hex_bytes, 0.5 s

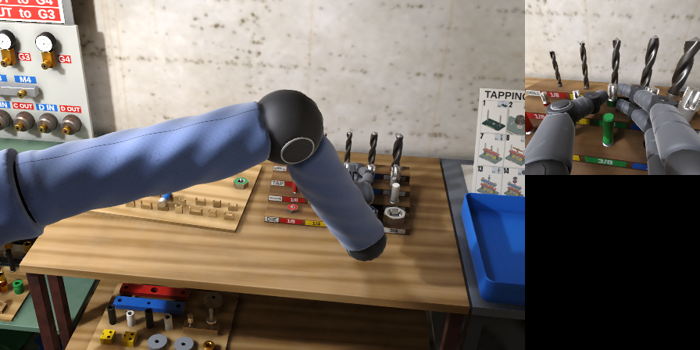R 227 877 1426, 5 13 99, 100 2 -6, 12, tips 0 -18 177, 15 16 178, -15 17 178. Base. Camera 967, 0 53 85, 100 -1 0

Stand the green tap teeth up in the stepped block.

800800800800800800D7980078B81380087781080086D810800800800
